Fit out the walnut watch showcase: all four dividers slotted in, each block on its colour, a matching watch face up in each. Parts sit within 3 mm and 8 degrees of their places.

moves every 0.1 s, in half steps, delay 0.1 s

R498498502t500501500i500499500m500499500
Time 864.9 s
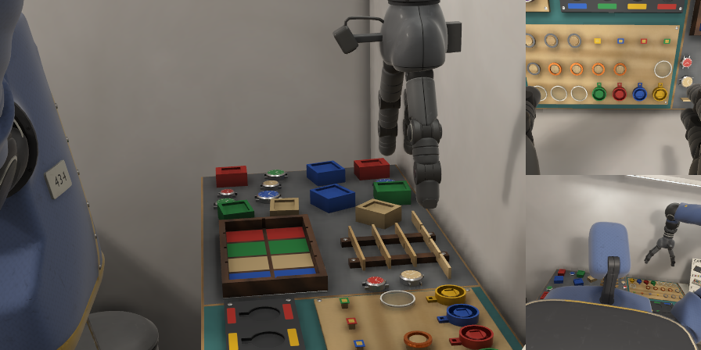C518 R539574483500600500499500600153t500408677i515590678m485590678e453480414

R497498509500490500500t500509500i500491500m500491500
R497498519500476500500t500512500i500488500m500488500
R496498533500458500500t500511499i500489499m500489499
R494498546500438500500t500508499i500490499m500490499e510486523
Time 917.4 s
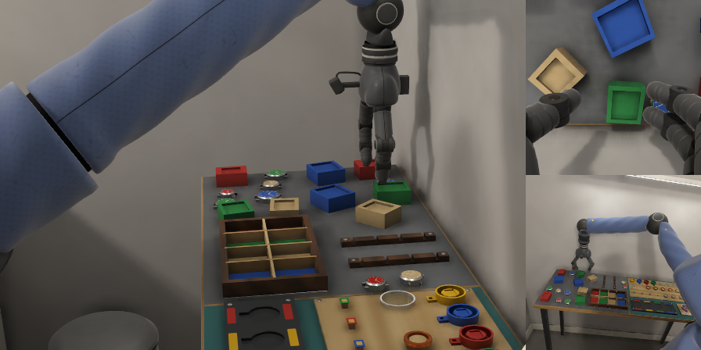C518 R547617616499600500499500600070t500453676i515545678m485545678e522508508

R522522519e495522531
R505514507e501516516
hold
hold
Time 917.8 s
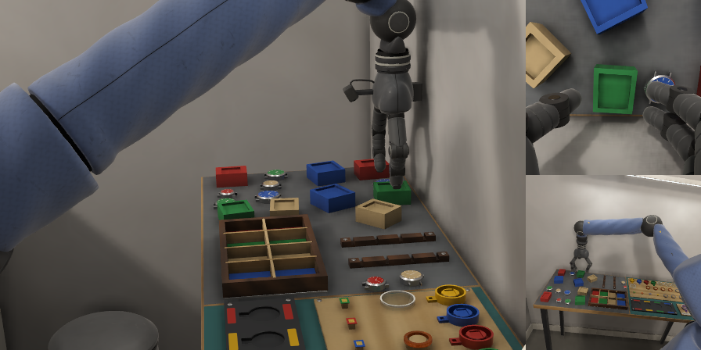C518 R552621620500600500499500600070t500453676i515545678m485545678e520512515

R498496500
R498500500t500503500i500497500m500497500
R498510502500502500500
R496520503m500497500
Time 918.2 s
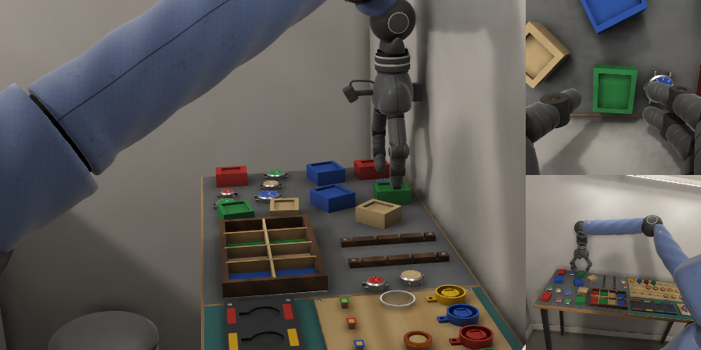C518 R552621620500600500499500600067t500455676i515544678m485544678e521512515

R496522503t500504500i500497500m500497500
R496520501t500503500i500497500m500497500
R496514501t500505500i500495500m500495500
R498508500t500505500i500495500m500495500
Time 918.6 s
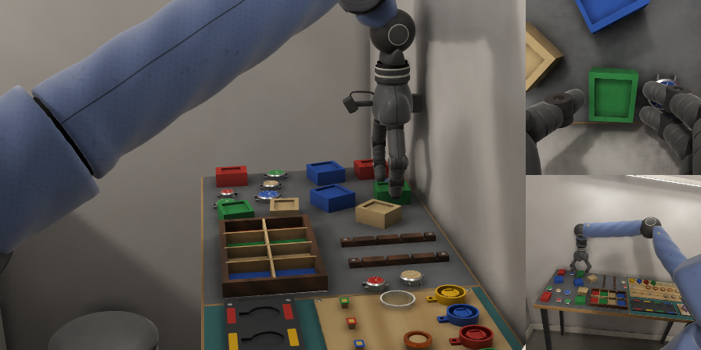C518 R552627620500600500500500600060t500458676i515541678m485541678e522515516

Rt500505500i500495500m500495500
Rt500505500i500495500m500495500
Rt500505500i500495500m500495500
Rt500502500i500499500m500499500
R496494499t500506499i500496499m500496499
R496476499t500511497i500493498m500492498
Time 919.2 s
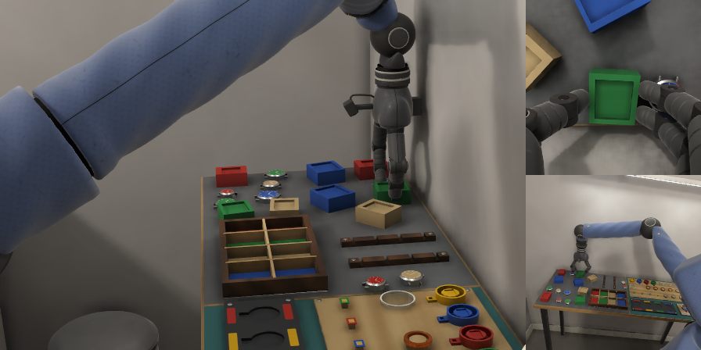C518 R552627621500600500500500600050t500463677i515536678m485536678e522516516

R495454497t500512497i500491498m500491498
R480436481t500513497i500490498m500490498e489462482
R461430460500498500500t500512497
R438446436502496498500
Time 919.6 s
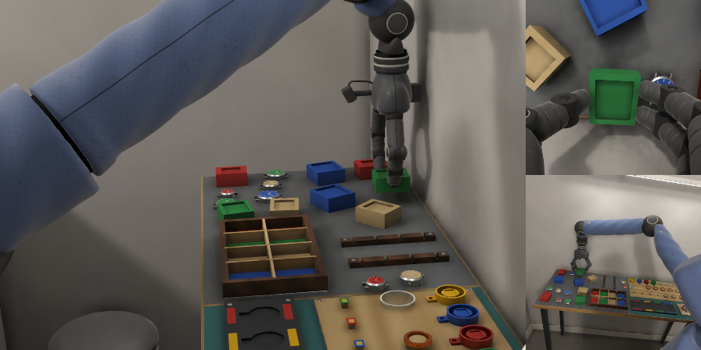C518 R551619619500600500500500600048t500465676i515535678m485535678e521511513

R425472418e525470410
R420490412500498500500e525478410
R418496413500498500500e524486415
R418500413502496500500e522492417
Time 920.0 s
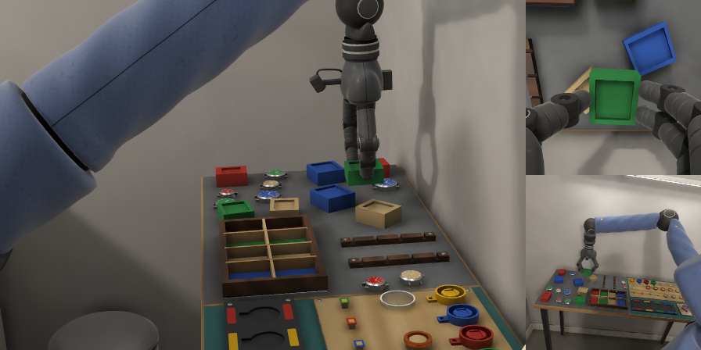C518 R536612602502600502497498600048t500465676i515535678m485535678e525502493

R417500411e518492420
R417500411500498500500e514494427
R418502413500498498500e512498431
R425510422500496500500e512502443
